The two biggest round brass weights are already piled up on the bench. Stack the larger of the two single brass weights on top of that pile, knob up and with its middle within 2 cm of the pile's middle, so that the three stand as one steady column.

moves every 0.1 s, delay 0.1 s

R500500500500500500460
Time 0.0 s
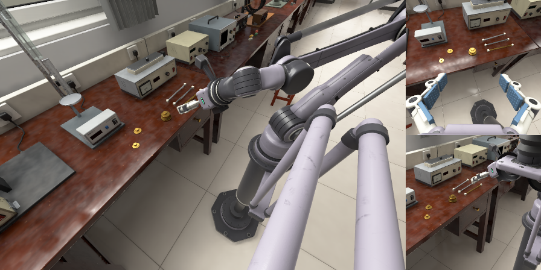C550 R492583353453566559578499563106

R494502502499500499460
R483504505498500498460
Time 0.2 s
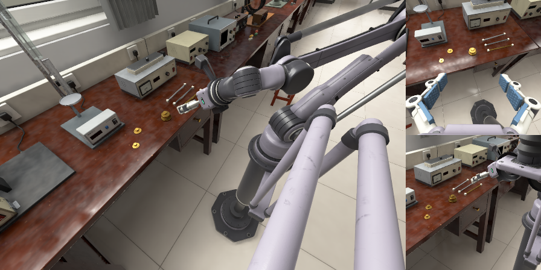C550 R492584353454567559578499563101

R472508509497500498460
R464513511495500497473
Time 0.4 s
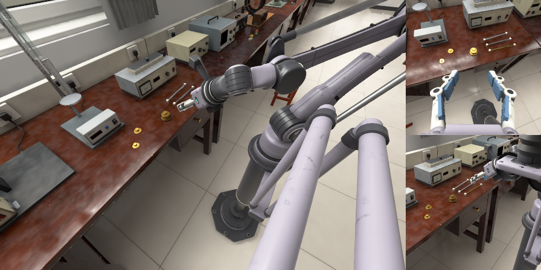C550 R487585355455568557578499563057

R459518512495500496500
R457520512495500496500
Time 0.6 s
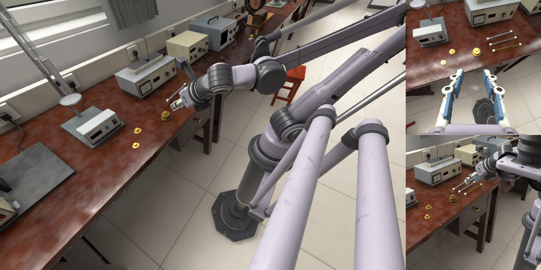C550 R478588358457572555578499563042

R457522512495500496500
R459524512494499495500
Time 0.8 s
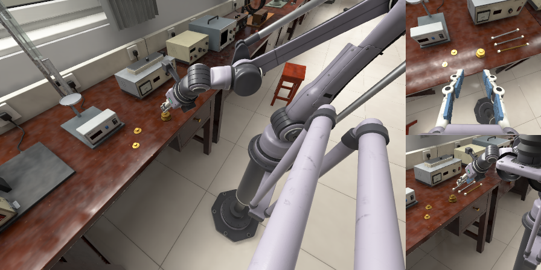C550 R469593360459575552578499562042

R459526511494499496500
R460527511495500496500
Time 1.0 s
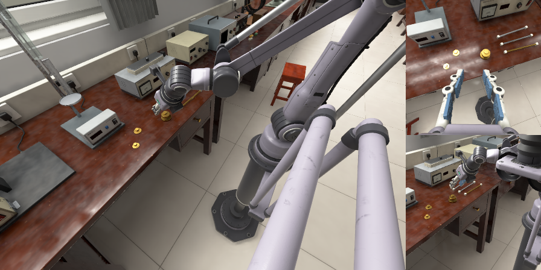C550 R460598363462579548578499563042

R460528511495500496500
R461529511494500496500
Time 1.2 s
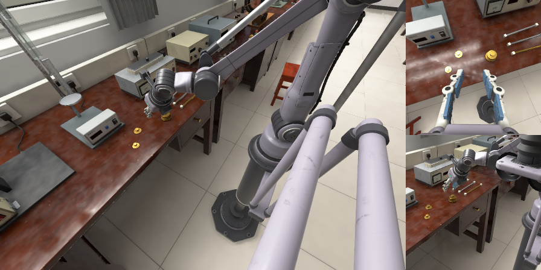C550 R451605366464582545578499563042

R463529512494500496500
R463530512495500496500
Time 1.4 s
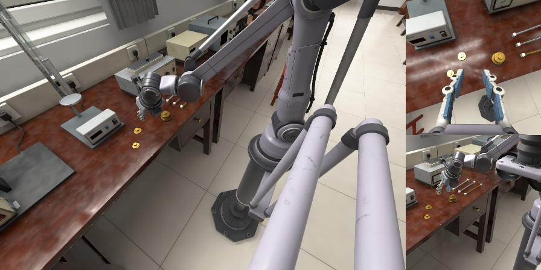C550 R442611368467585542578500563042

R465530511495500496500
R469527511495500496500
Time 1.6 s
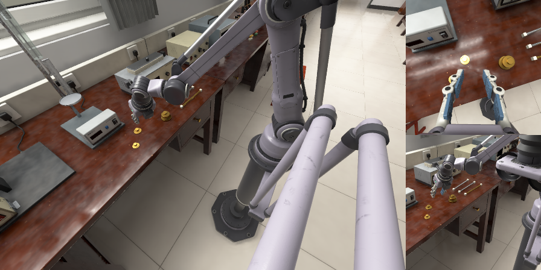C550 R434618371469587538578500563042

R475523510494499496500
R481518508494499496500
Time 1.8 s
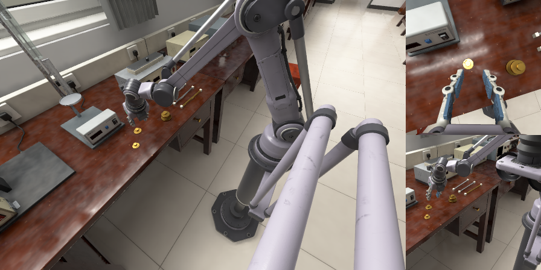C550 R428624373472590535578500563042

R488512505496500496500
R493508503497500497500
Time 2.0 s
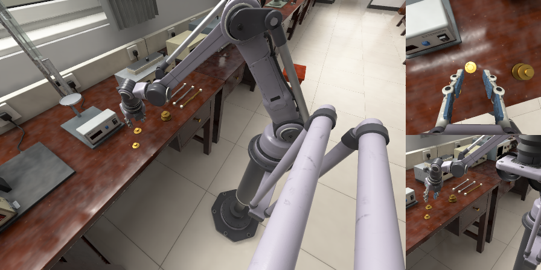C550 R424627375475592531577500563042

R496505502497500498500
R497502502
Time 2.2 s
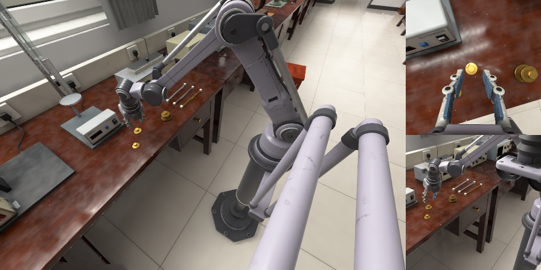C550 R423629375477593528577500563042

hold
hold
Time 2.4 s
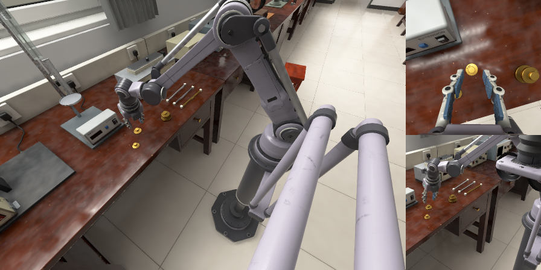C550 R423629376477593528577500563042

R500502500
R497511500
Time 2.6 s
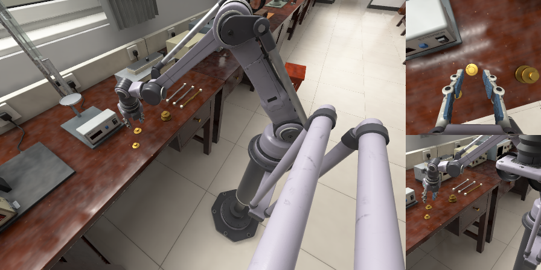C550 R423629376477593528577500563042

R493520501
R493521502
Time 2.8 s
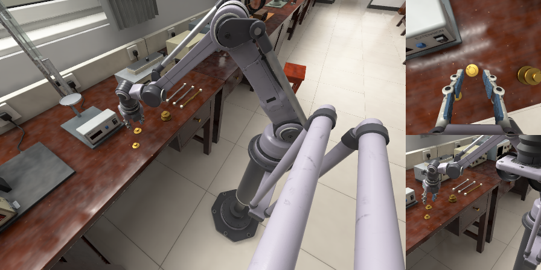C550 R422632376477593528577500563042

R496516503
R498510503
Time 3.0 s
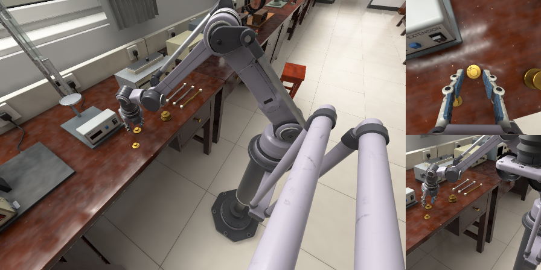C550 R420637377477593528577500563042

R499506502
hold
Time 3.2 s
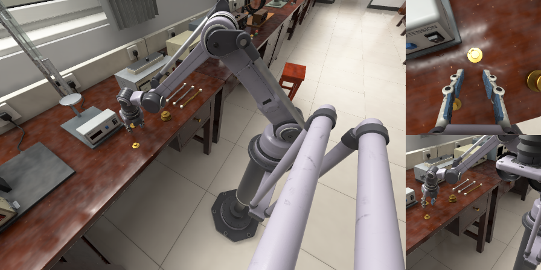C550 R420638377477593528577500563042

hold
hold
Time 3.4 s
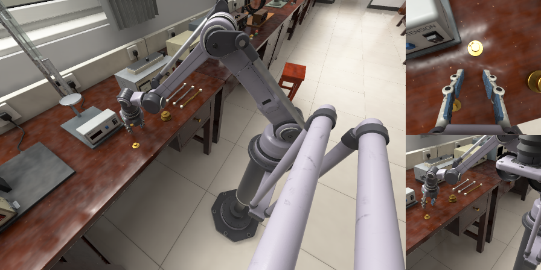C550 R420639377477593528577500563042

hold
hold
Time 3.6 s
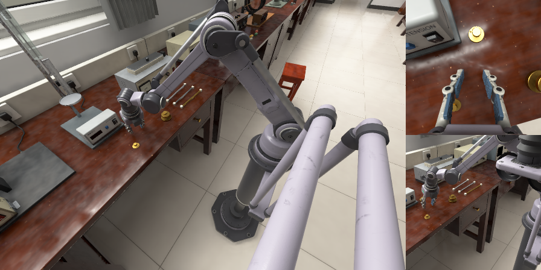C550 R420639377477593528577500563042

R499492501
R497483504
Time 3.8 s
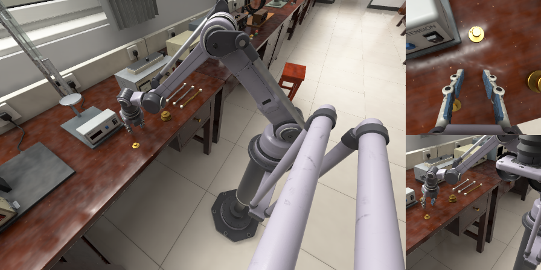C550 R420638377477593528577500563042

R491480512
R486481519501500501500
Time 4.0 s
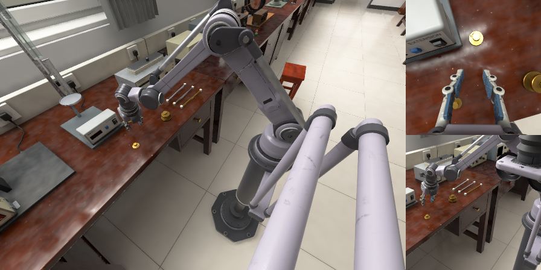C550 R419634379477593528577500563042

R485488520
R488496516
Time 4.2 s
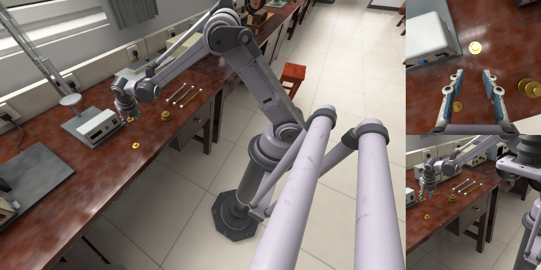C550 R416630383477593528577500563042

R492500511
R495500507501500501500
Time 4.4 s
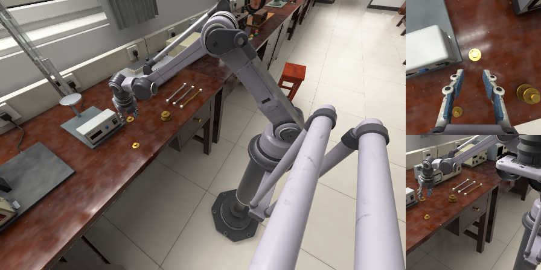C550 R413630386477593528577500563042

R497500504
hold
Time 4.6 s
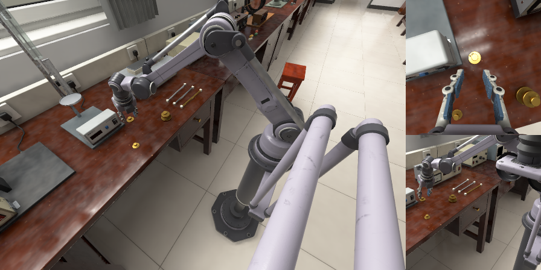C550 R412630388476593529577500563042

hold
R500500500
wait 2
R494503508
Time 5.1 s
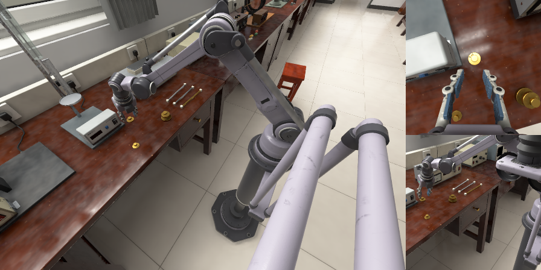C550 R412630388476593529577500563042

R488506516
R487511518
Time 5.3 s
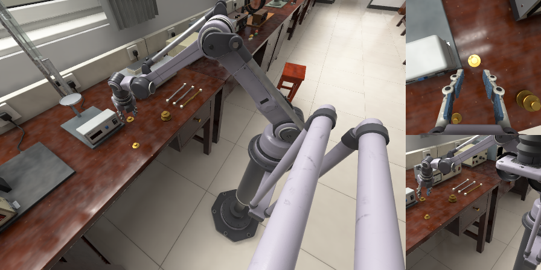C550 R410631390476593529577500563042

R489515516
R492516511
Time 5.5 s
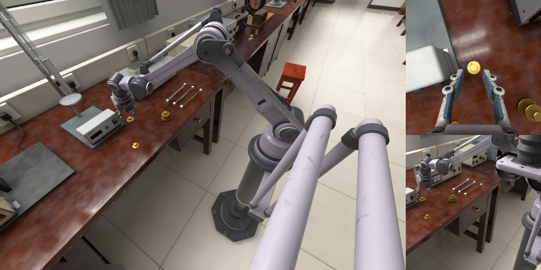C550 R408633394476593529577500563042

R495513506
R498509503
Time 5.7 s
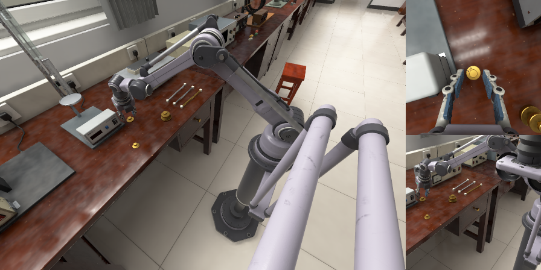C550 R406637396476593529577500563042

R499505502
hold
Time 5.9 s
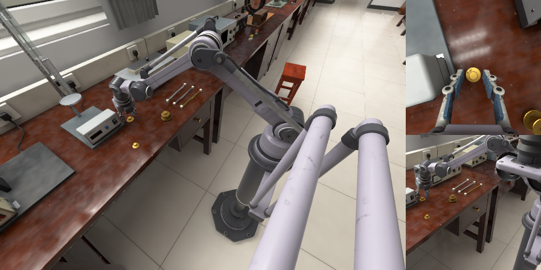C550 R406638397476593529577500563042

hold
hold
R500500500500500500460
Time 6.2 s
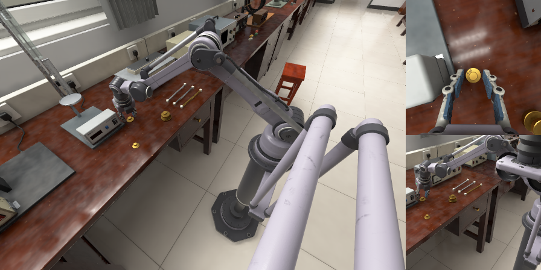C550 R406639397476593529577500563042

R500500500500500500460
R500500500500500500462
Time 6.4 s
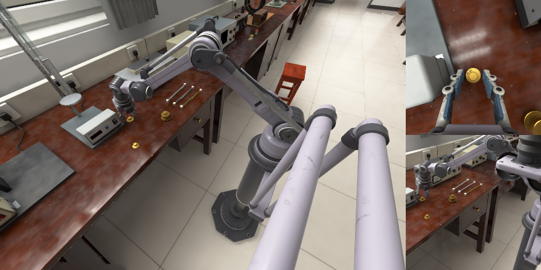C550 R406639397476593529577500563038

hold
hold
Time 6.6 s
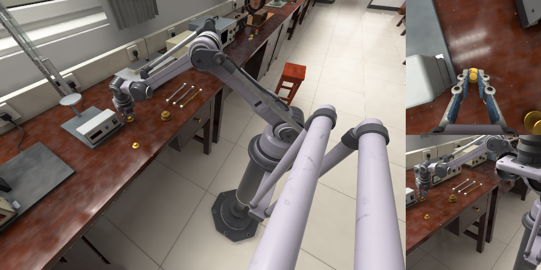C550 R406639397476593529577500563017

hold
R501495500
R503485500
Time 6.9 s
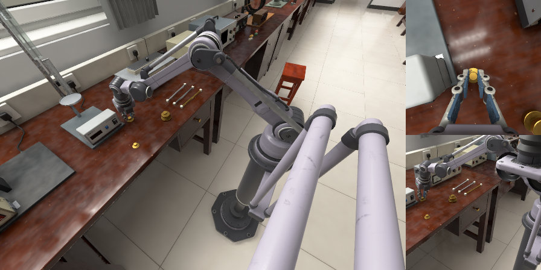C550 R406638397476593529577500563017

R510475500
R520469500500501499500
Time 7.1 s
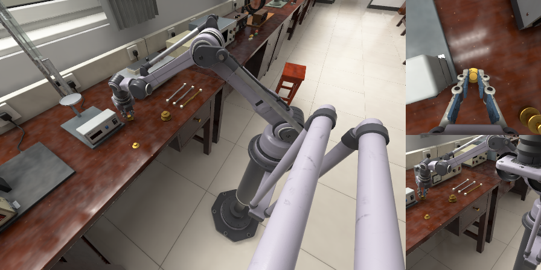C550 R407634397476593529577500563017

R532469499
R542474499499501500500
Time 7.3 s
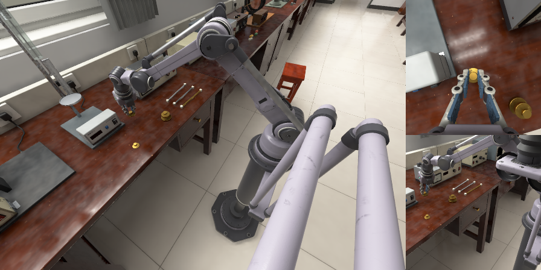C550 R412627397477593529578500563017

R549482498499501500500
R552488498
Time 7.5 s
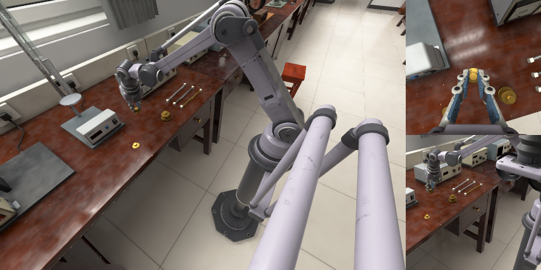C550 R422622396477593529578501562017

R551493499500501499500
R547498499
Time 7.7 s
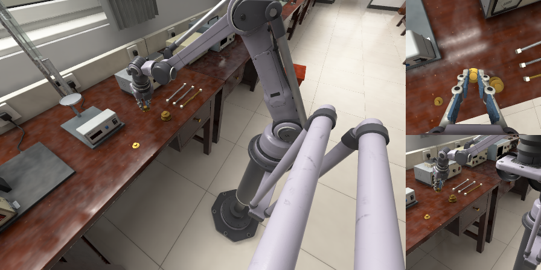C550 R434620396477593529578500562017

R541502499500501499500
R531503498
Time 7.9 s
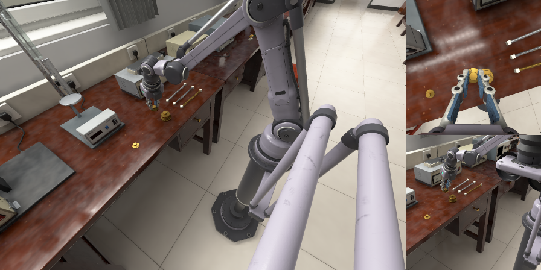C550 R444620395477593529579500562017

R521503499499501499500
R512503500
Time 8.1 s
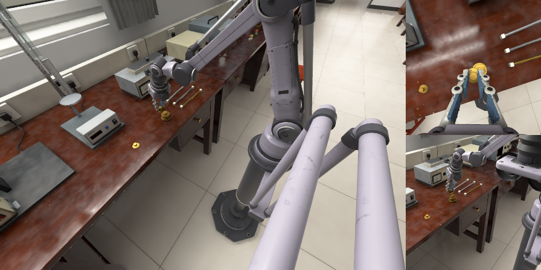C550 R450621395478593529579500561017

R507502500500501499500
R504501500
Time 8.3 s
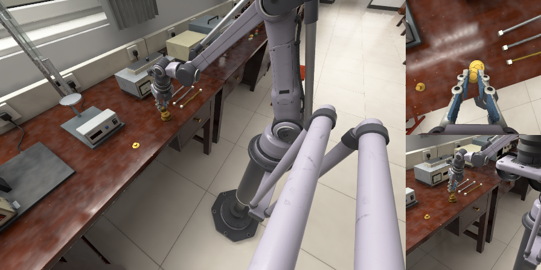C550 R452621395478593528579500561017

hold
hold
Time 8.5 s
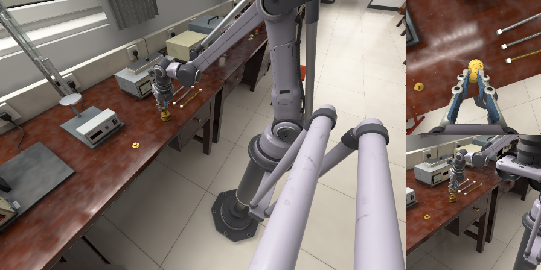C550 R452622395479593529580500560017

R499504507
R499507514
R499510512
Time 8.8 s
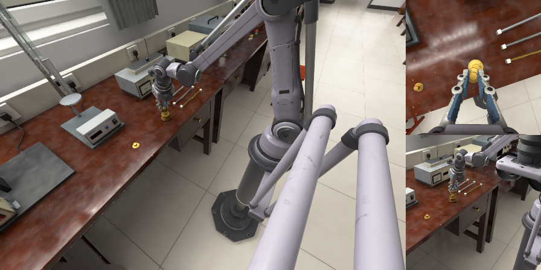C550 R452622396479593529580499560017

R499512506
R500511503
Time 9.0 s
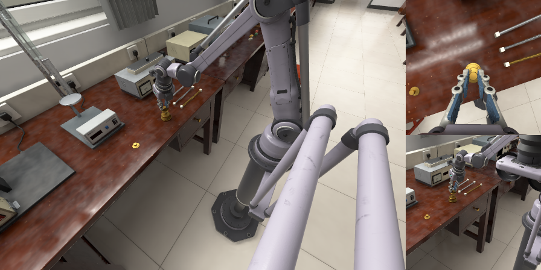C550 R452624399479593529580500560017

R500507501
R500504500
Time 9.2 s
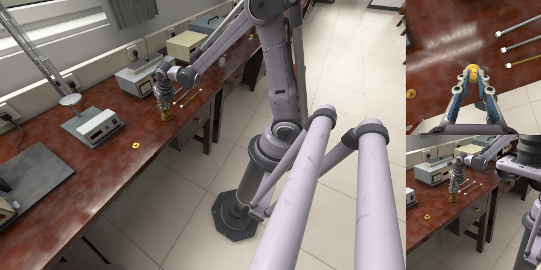C550 R452627400479593529580500560017

R500503500
hold
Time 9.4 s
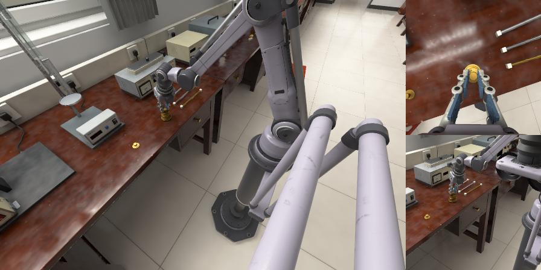C550 R452628400479593529580500560017

hold
R500501500500500500520
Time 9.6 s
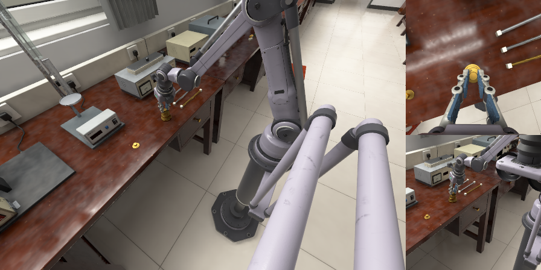C550 R452628400479593529580500560017

hold
hold
hold
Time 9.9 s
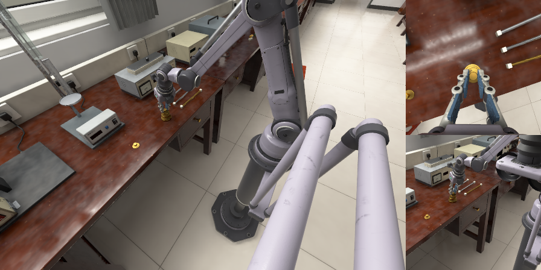C550 R452628400479593529580500560017

hold
hold
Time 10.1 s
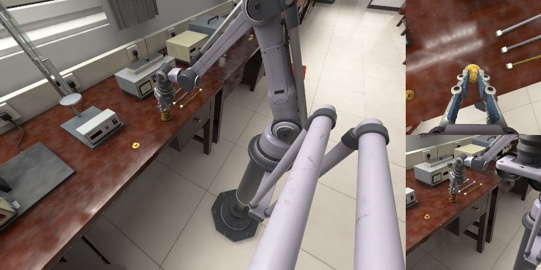C550 R452628400479593529580500560025

R500498500500500500540
R500491499500500500540
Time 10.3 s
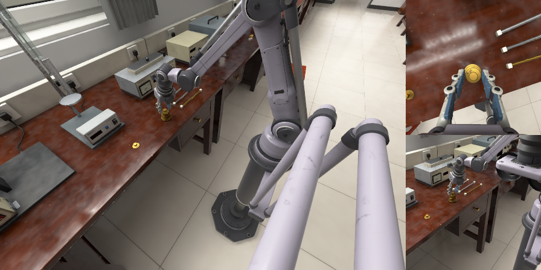C550 R452628400479593529580500560038

R501482498500500500531
R504473495
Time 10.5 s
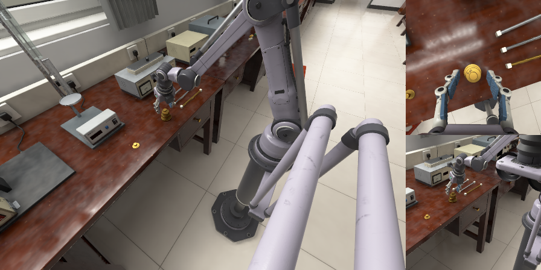C550 R452627400479593529580500560072

R506468493
R507466491
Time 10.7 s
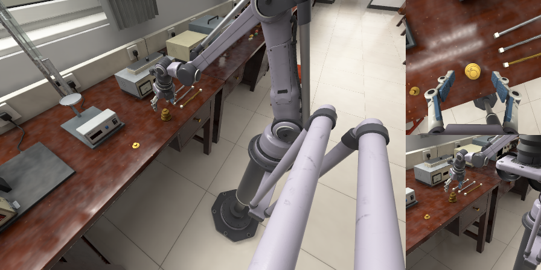C550 R453621399479593529580500560080

R507468490
R507473491
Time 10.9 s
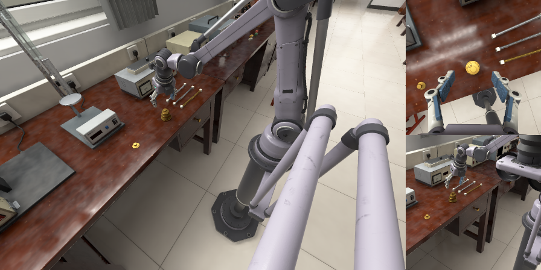C550 R454614397479593529580500560080

R505481493
R502490496
